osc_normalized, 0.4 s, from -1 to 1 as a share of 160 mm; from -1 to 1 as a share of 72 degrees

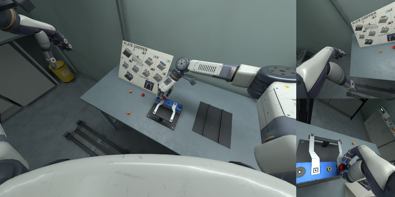R 506 -101 109, 1 0 -100, -49 87 -1, 31, tips 15 24 124, 24 69 125, 7 70 125, -10 40 66, -22 39 60. L 472 336 413, 0 0 -100, -100 0 0, 96, tips 15 12 123, 21 -106 124, 4 -106 125, -13 -107 122, -28 -104 102. Camera 122 0 628, 58 1 -82, 1 -100 0

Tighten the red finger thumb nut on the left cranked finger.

[-0.003, 0.000, -0.049, 0.001, 0.008, 0.499, 0.35, 0.000, 0.000, 0.000, 0.000, 0.000, 0.000, 0.000, 0.000, 0.000, 0.000, 0.000, 0.000, 0.000, 0.000, 0.000, 0.000, 0.001, 0.000, 0.000, 0.000, 0.000, -1.00, 0.000, 0.000, 0.000, 0.000, 0.000, 0.000, 0.000, 0.000, 0.000, 0.000, 0.000, 0.000, 0.000, 0.000, 0.000]
